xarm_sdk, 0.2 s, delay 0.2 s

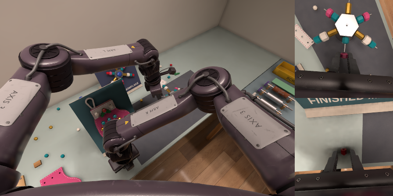R 261 95 821, 0 0 -100, 62 -79 0, 30. L 563 -44 917, 3 -25 -97, -99 -14 0, 17. Base. Head 2 54. Camera 130 3 1507, 58 2 -82, 3 -100 0
right.set_servo_cartesian([261.4, 94.8, 821.1, -179.7, 0.0, 38.1])
right.set_gripper_position(232)
left.set_servo_cartesian([562.6, -44.4, 917.5, 179.8, -14.8, -81.8])
left.set_gripper_position(132)
base.move(0.0, 0.0, 0.0)
head.move(1.6, 54.4)

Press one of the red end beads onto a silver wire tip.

right.set_servo_cartesian([261.6, 94.7, 813.4, -179.8, -0.1, 38.1])
right.set_gripper_position(1)
left.set_servo_cartesian([563.3, -55.7, 917.5, 179.8, -14.8, -81.8])
left.set_gripper_position(1)
